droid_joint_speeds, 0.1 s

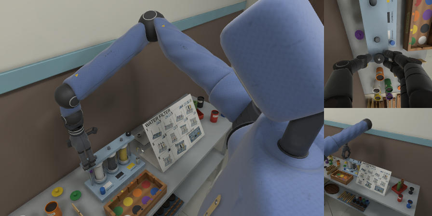R joints 109 31 -122 109 -64 9 10, 725 -146 1060, 0 0 -100, -91 42 0, 30, tips 0 -27 177, 15 25 178, -15 25 178. Torso joints 845. Base. Camera 148 291 1822, 34 -74 -58, -91 -42 2

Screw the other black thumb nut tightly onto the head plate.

[0.21, -0.12, -0.29, 0.04, 0.26, 0.09, -1.76, 0.81, 0.000, 0.000, 0.000, 0.000, 0.000, 0.000, 0.000, 0.000, 0.000, -0.019, 0.000, 0.000, 0.00]
